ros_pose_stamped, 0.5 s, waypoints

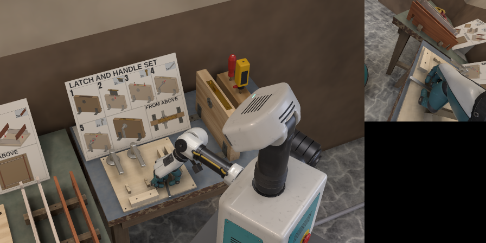R 462 -241 0, 0 0 -100, 63 78 0, 8, tips 17 30 106, 18 64 108, 6 44 75, -10 40 66, -21 39 59. Base. Camera -276 672 1498, 42 -57 -71, -81 -59 0
pose: {position: {x: 0.4616, y: -0.2406, z: 0.0001}, orientation: {x: -0.334, y: -0.943, z: -0.001, w: 0.002}}
gripper: {position: 0.0083}
thumb: {thumb_x: 0.0174, thumb_y: 0.0304, thumb_z: 0.1064}
index: {index_x: 0.0179, index_y: 0.0637, index_z: 0.1080}
middle: {middle_x: 0.0064, middle_y: 0.0435, middle_z: 0.0746}
ring: {ring_x: -0.0099, ring_y: 0.0402, ring_z: 0.0656}
little: {little_x: -0.0212, little_y: 0.0393, little_z: 0.0595}
base: {forward: 0.0000, left: 0.0000, turn_left: 0.000}

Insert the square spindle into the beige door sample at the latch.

pose: {position: {x: 0.4617, y: -0.2406, z: -0.0033}, orientation: {x: -0.333, y: -0.943, z: 0.000, w: 0.001}}
gripper: {position: 0.0089}
thumb: {thumb_x: 0.0176, thumb_y: 0.0297, thumb_z: 0.1061}
index: {index_x: 0.0171, index_y: 0.0636, index_z: 0.1076}
middle: {middle_x: 0.0062, middle_y: 0.0435, middle_z: 0.0749}
ring: {ring_x: -0.0102, ring_y: 0.0396, ring_z: 0.0650}
little: {little_x: -0.0217, little_y: 0.0392, little_z: 0.0587}
base: {forward: -0.0002, left: 0.0003, turn_left: 0.001}
